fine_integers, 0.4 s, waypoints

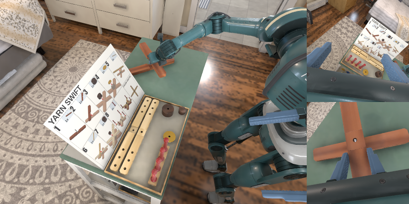R 537 -362 77, 26 -52 -81, -89 -46 1, 39. L 336 298 463, 86 -9 -50, 1 -98 20, 110. Base. Camera 523 433 777, 1 -60 -80, -100 -5 2
53710,-36171,7749,23234,-13986,7418,3918,33554,29805,46263,25730,1702,14723,11000,0,0,0

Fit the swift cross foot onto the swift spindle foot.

53686,-36113,6766,23231,-13969,7443,2928,33544,29808,46265,25728,1702,14725,11000,0,0,0
